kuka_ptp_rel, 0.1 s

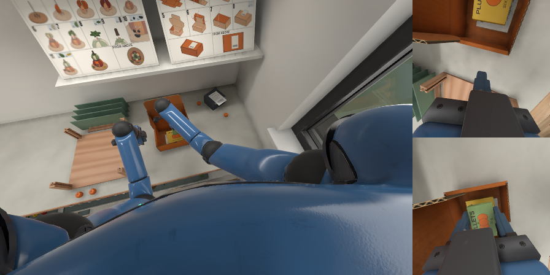R joints -33 33 67 -11 -107 118, 542 37 109, 0 -21 -98, -100 -5 1, 54. L joints 6 5 111 1 -101 -92, 505 255 122, 26 1 -97, -97 -5 -26, 0. Torso joints 724. Base. Camera 91 -15 830, 44 -10 -89, -23 -97 0

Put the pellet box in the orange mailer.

R: PTP_REL {A1 0.52, A2 -0.62, A3 -1.14, A4 0.06, A5 1.83, A6 -0.18}
R: GRIP(51.0)
L: PTP_REL {A1 -0.07, A2 0.00, A3 0.01, A4 -0.04, A5 0.00, A6 0.05}
